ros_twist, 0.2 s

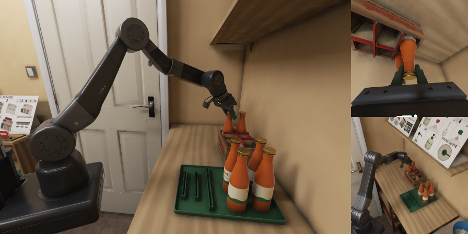R 799 46 180, 56 5 -82, -9 100 -1, 30. Base. Camera 281 -590 414, 31 90 -29, 94 -33 -1

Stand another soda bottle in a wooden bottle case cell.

twist: {linear: {x: 0.004, y: -0.001, z: -0.006}, angular: {x: 0.04, y: -0.01, z: -0.04}}
gripper: {position: 0.048}
cmd_vel: {linear: {x: 0.000, y: 0.000}, angular: {z: 0.00}}
